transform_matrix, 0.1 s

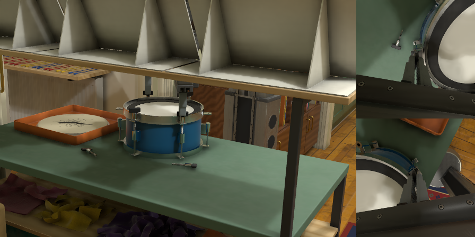R 415 -113 979, 0 0 -100, -76 -65 0, 6. L 548 153 979, 0 0 -100, -71 -71 0, 6. Base. Camera 1733 1101 1386, -75 -61 -27, -64 77 3
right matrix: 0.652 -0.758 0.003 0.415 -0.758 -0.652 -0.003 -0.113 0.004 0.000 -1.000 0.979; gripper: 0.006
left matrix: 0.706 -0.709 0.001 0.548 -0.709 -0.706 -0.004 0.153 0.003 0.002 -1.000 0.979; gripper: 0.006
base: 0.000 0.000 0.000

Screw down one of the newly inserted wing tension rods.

right matrix: 0.768 -0.640 0.003 0.415 -0.640 -0.768 -0.002 -0.114 0.004 0.000 -1.000 0.979; gripper: 0.000
left matrix: 0.813 -0.582 0.002 0.546 -0.582 -0.813 -0.003 0.153 0.003 0.002 -1.000 0.979; gripper: 0.000
